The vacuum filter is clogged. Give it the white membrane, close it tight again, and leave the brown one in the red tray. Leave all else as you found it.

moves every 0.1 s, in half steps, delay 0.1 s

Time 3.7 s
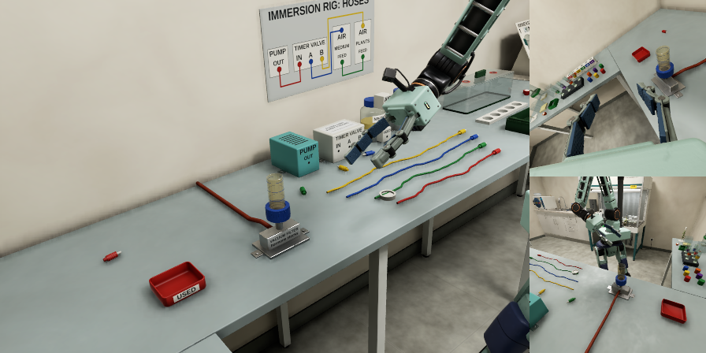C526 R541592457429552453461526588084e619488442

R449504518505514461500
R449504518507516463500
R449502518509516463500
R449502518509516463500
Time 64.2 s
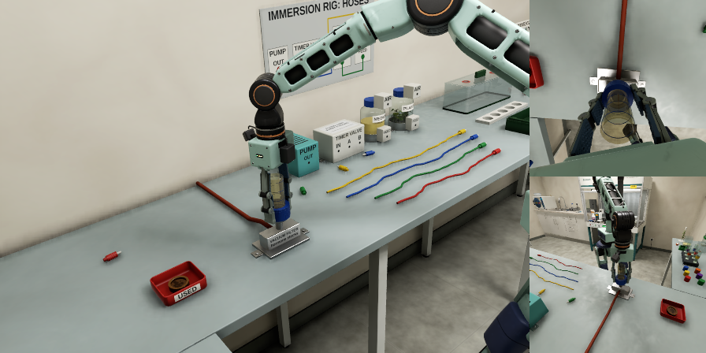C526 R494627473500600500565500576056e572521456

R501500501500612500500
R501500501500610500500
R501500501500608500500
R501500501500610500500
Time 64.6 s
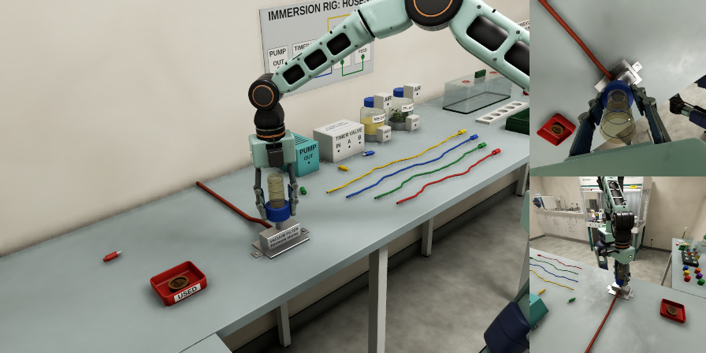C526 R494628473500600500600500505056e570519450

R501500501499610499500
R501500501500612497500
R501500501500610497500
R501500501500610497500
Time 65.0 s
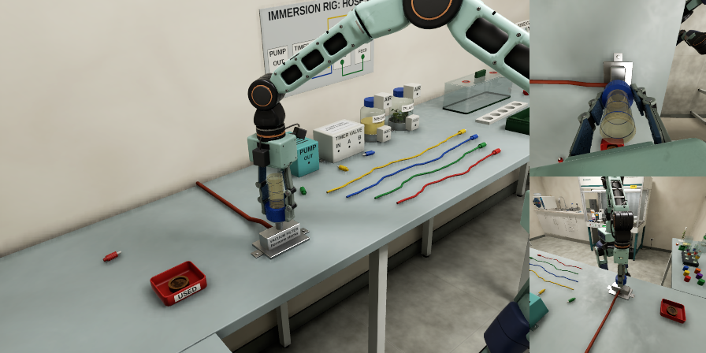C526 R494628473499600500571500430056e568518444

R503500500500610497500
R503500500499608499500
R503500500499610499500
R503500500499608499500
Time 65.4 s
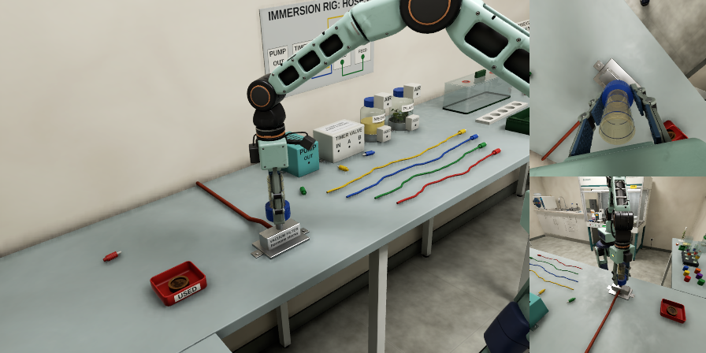C526 R494628473499600500496500400056e565518438

R501500499499610499500
R501500499499608499500
R501500499499608499500
R501500499499608499500
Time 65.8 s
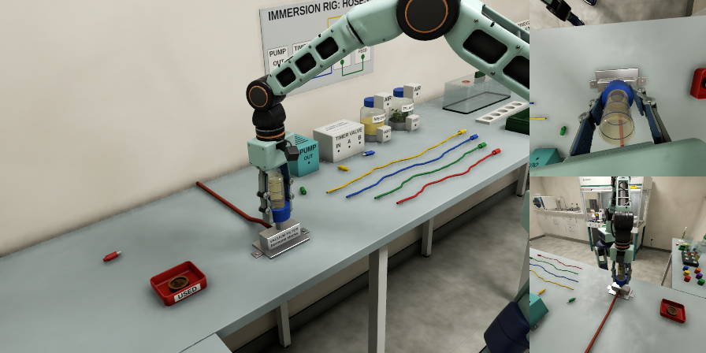C526 R494628473500600500424500435056e562519432

R501500499499610499500
R501500499500610500500e484510467
R501500499500608500500
R501500499501610499500
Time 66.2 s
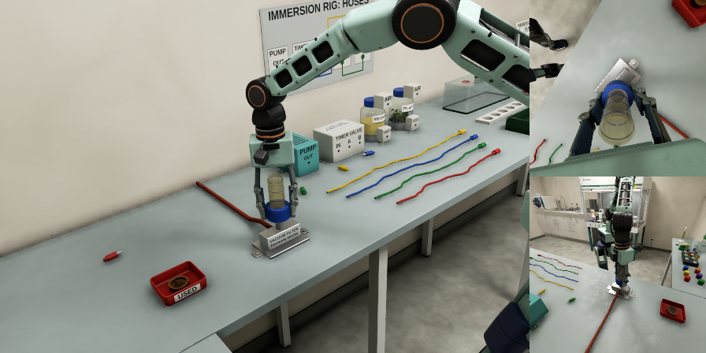C526 R494628474500600500401500512056e559521427

R500500497501608499500
R500500497499608499500
R500500497499608499500
R500500497500610497500
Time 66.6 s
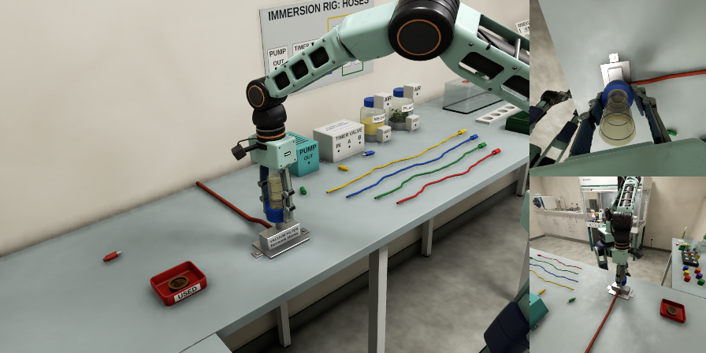C526 R494628473499600500441500581056e556523421

R500500497500606497500
R499500499499594499500
R500500500500582500500
R500500500500566500500
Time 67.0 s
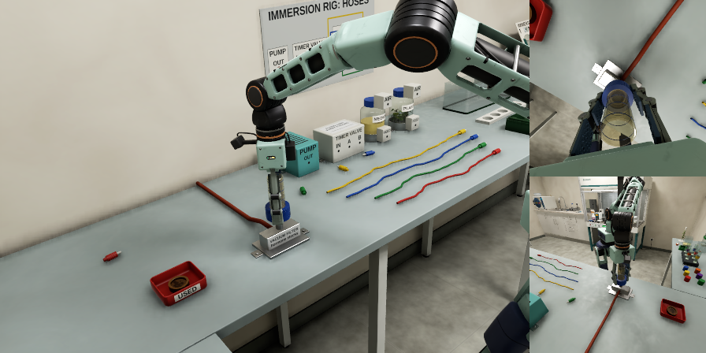C526 R494628473500600500515500599056e554527416

R500500500499552499500
R501500499499540499500
R501500499500532500500
R501500499500520500500
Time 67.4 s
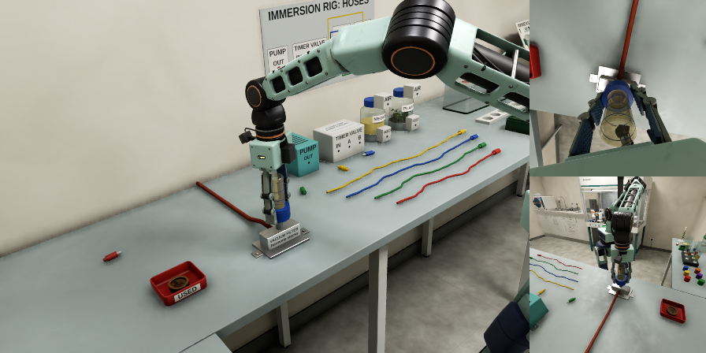C526 R494628473500600500550500587057e553528415

hold
hold
R500500500500504500524
hold
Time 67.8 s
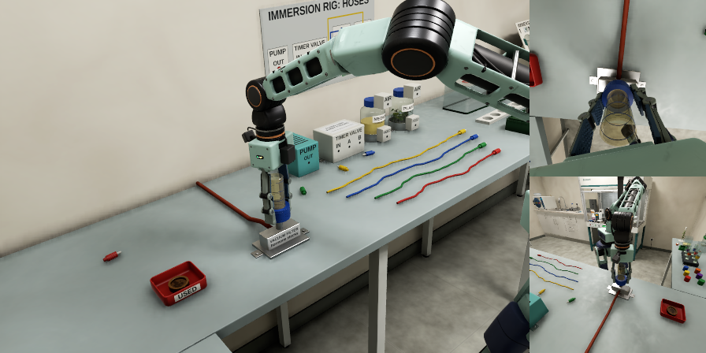C526 R494628473500600500555500583056e553529414

hold
R500500500
hold
hold
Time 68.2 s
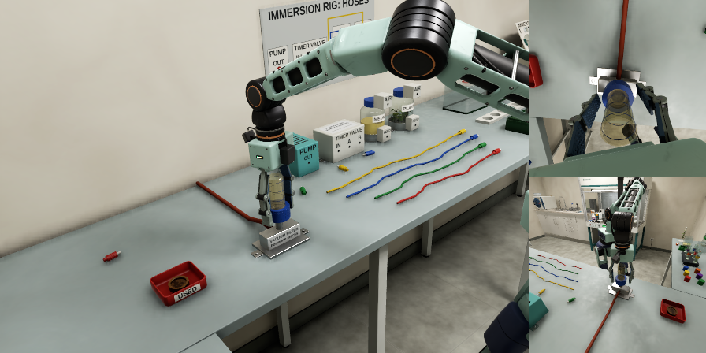C526 R494628473500600500557500582080e553529414

R500498500500500500540
R500480500500496500540
R500458500500490500540
R500432500500482500540
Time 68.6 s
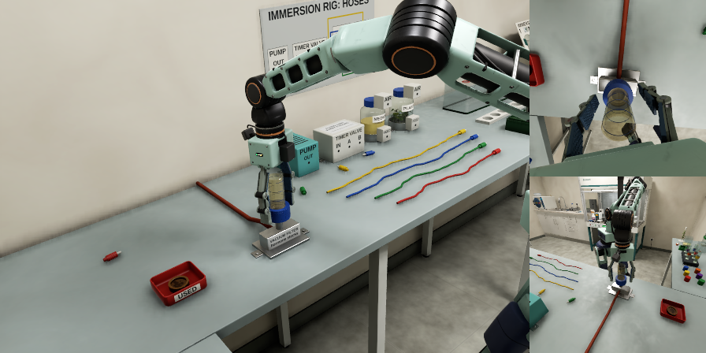C526 R494625473500600500555500584094e553528414

R500414500500476500538
R501400501501474501500
R503400500500474503500
R510418495502476513500
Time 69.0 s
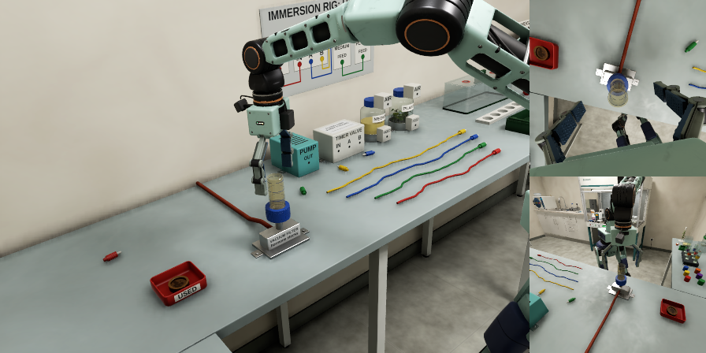C526 R494606473499600501539500592138e558520414

R519444490504478522500e555434472
R526466486506480527500e566430468
R526482486506484529500
R528490487504486531500
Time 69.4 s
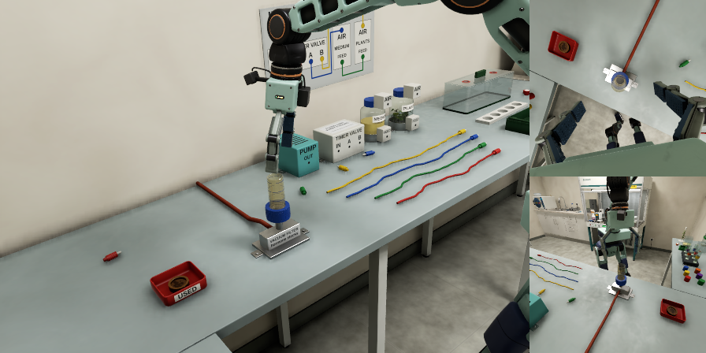C526 R498594471482598503524502597138e570506410

R529488486504486531500
R526488486507486531500
R526488486506486529500
R525488487504488525500
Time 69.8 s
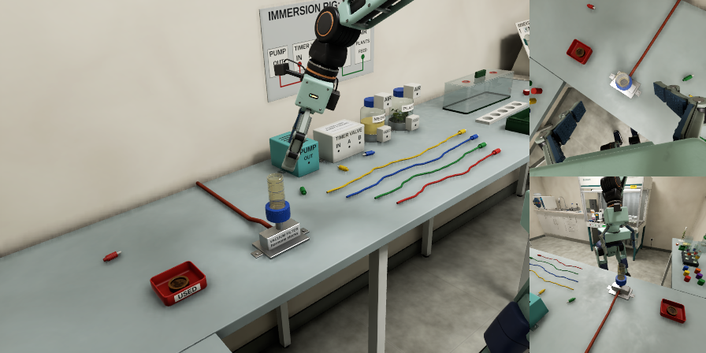C526 R504592468458591504512502599138e588493409

R521490492504490522500
R514494494502492515500
R508496497502496510500
hold
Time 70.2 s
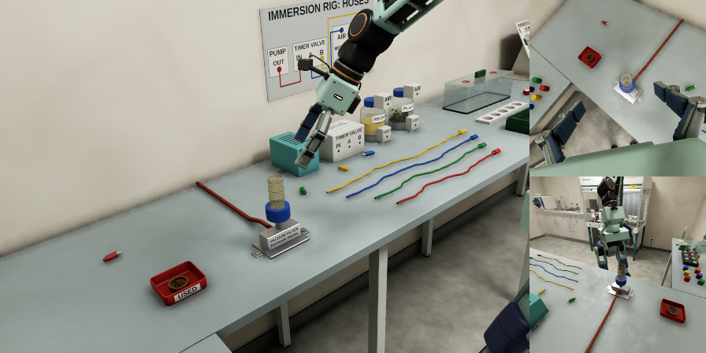C526 R509590466445584503505500600138e602487413

R501500499
hold
hold
hold
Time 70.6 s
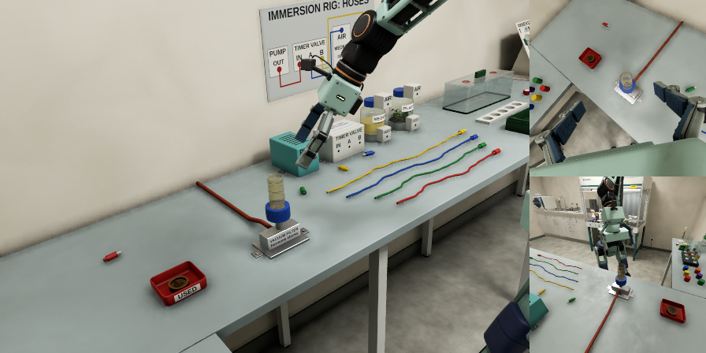C526 R509590466444583503505500600138e604486413

hold
hold
hold
hold
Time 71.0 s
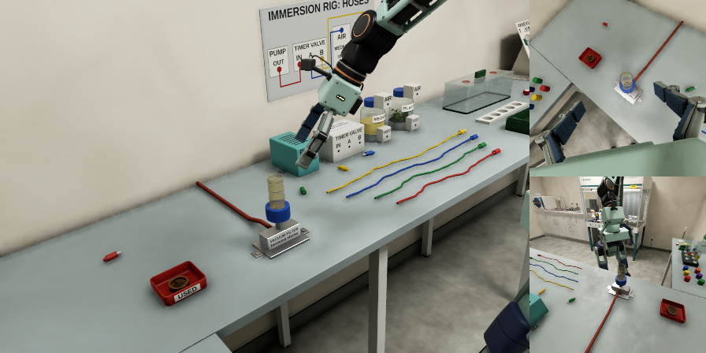C526 R509590466444583503505500600138e603486413

done
